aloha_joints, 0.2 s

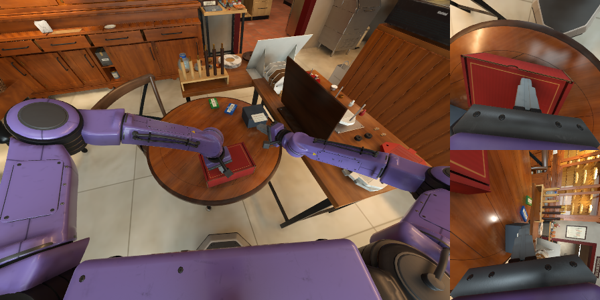R joints 80 68 75 112 -11 19 -11, 606 -207 140, 82 44 -37, 27 26 93, 0. L joints 109 18 59 107 -65 -59 114, 426 -16 85, 5 -18 -98, -26 95 -19, 0. Torso joints 720. Base. Head -4 55. Camera 122 -5 659, 57 -4 -82, -7 -100 0
[1.895, 0.311, 1.027, 1.874, -1.137, -1.033, 1.988, 0.00, 1.403, 1.192, 1.314, 1.953, -0.188, 0.338, -0.195, 0.00, 0.720, 0.000, 0.000, 0.000, -0.069, 0.959]

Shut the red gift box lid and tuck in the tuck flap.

[1.894, 0.311, 1.027, 1.873, -1.134, -1.034, 1.986, 0.00, 1.521, 1.083, 1.229, 1.841, 0.049, 0.613, -0.258, 0.00, 0.719, 0.000, 0.000, 0.000, -0.071, 0.958]
